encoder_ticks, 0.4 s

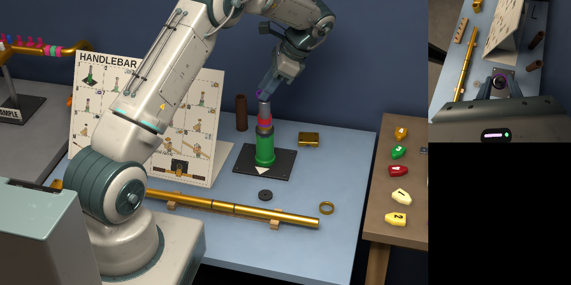R joints 20 51 -6 74 29 79 38, 602 -135 1011, -15 50 -85, 96 28 0, 34. Torso joints 607. Base. Camera -603 -460 1860, 73 28 -63, 31 -95 -6
2271,2623,1976,2895,2375,2947,2478,34,607,0,0,2048

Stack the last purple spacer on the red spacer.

2273,2655,1979,2889,2378,2925,2468,0,607,0,0,2048
